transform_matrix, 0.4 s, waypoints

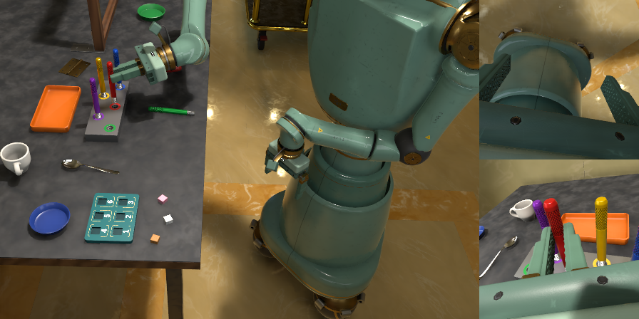R 565 -392 925, 94 -29 -17, -30 -96 0, 13. L 284 -23 665, 0 0 -100, 0 -100 0, 110. Camera 1046 564 1712, -49 -50 -72, -76 65 7
right matrix: 0.164 -0.295 0.941 0.565 -0.049 -0.955 -0.291 -0.392 0.985 0.001 -0.171 0.925; gripper: 0.013
left matrix: 1.000 0.000 -0.001 0.284 0.000 -1.000 0.001 -0.023 -0.001 -0.001 -1.000 0.665; gripper: 0.110

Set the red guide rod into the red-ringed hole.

right matrix: 0.165 -0.298 0.940 0.565 -0.051 -0.954 -0.294 -0.393 0.985 0.001 -0.172 0.915; gripper: 0.000
left matrix: 1.000 0.000 0.000 0.284 0.000 -1.000 0.000 -0.022 0.000 0.000 -1.000 0.665
